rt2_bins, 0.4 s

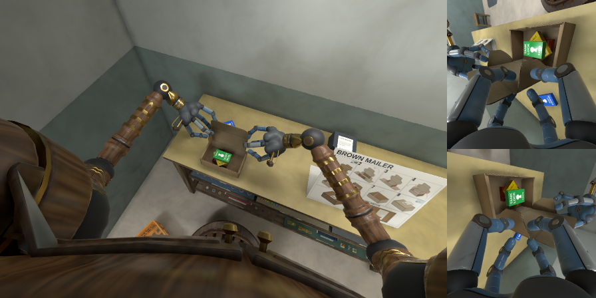R 557 -11 181, 15 75 -64, 77 31 55, 46, tips 0 -35 178, 30 1 177, 0 31 177, -31 -1 177. L 594 193 180, -13 -76 -64, -61 57 -55, 49, tips 0 39 177, 30 1 176, 0 -29 176, -31 0 177. Base. Camera 101 15 916, 48 11 -87, 22 -98 0

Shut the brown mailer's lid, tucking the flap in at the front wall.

0 122 80 121 123 143 114 187 128 130 128 126 128 128 128 126 128 129 128 128 135 165 157 134 129 134 184 128 123 128 127 128 128 128 130 129 130 128 129 128 128 128
